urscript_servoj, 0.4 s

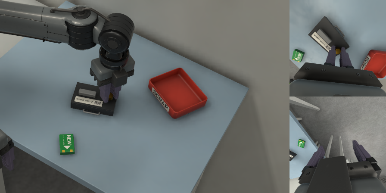R joints 17 -6 -53 93 30 -110 24, 385 69 148, 0 0 -100, 0 -100 0, 94. L joints -2 -2 37 98 -8 -95 -48, 348 464 43, 0 0 -100, 32 95 0, 18. Torso joints 548. Base. Camera 835 -160 975, -34 56 -76, 75 64 13
servoj([0.2939, -0.1008, -0.9214, 1.6160, 0.5278, -1.9190, 0.4124]) # right
rq_move(0) # right
servoj([-0.0310, -0.0378, 0.6507, 1.7072, -0.1362, -1.6603, -0.8443]) # left
rq_move(206) # left
set_torso([0.548])
set_base([0.000, 0.000, 0.0000])

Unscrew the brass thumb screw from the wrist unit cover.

servoj([0.2944, -0.1004, -0.9217, 1.6169, 0.5278, -1.9200, 0.4128]) # right
servoj([-0.0495, -0.0027, 0.5397, 1.6951, 0.2618, -1.6566, -0.2287]) # left
rq_move(255) # left
set_base([0.000, 0.000, -0.0001])
